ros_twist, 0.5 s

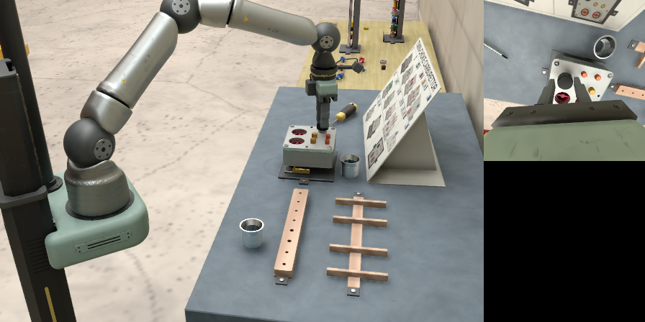R 642 -61 121, 0 0 -100, -34 -94 0, 37. Base. Camera -150 -1234 746, 37 80 -47, 90 -44 -4

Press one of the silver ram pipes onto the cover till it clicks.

twist: {linear: {x: 0.000, y: -0.002, z: 0.026}, angular: {x: 0.00, y: 0.00, z: 0.02}}
gripper: {position: 0.037}
cmd_vel: {linear: {x: 0.000, y: 0.000}, angular: {z: 0.000}}
